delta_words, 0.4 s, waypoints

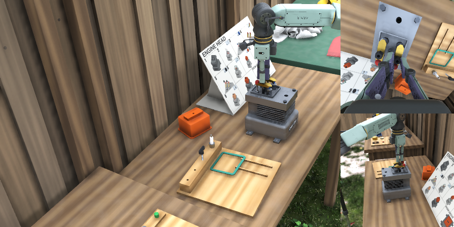R 255 849 1449, 0 100 0, -31 0 -95, 14. Base. Camera 1088, -6 56 83, 99 11 0

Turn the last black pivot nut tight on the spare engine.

R right 1 away 1 cw 55 close 14 B500500500
